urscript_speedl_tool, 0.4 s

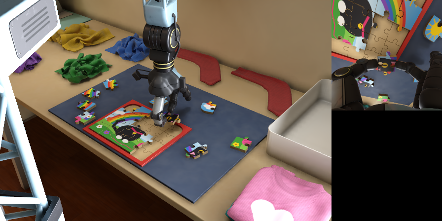R -26 705 998, 1 100 1, 39 -2 92, 41, tips 0 -33 158, 30 116 164, 0 31 160, -30 116 164. Camera 1520, -2 56 83, 100 4 0

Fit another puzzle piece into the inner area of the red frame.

speedl(in_tool([0.170, -0.036, 0.028, -0.01, -0.01, 0.69]), a=5)
rq_move(194)
set_thumb([0.000, 0.000, 0.000])
set_index([0.000, 0.000, 0.000])
set_middle([0.000, 0.000, 0.000])
set_ring([0.000, 0.000, 0.000])
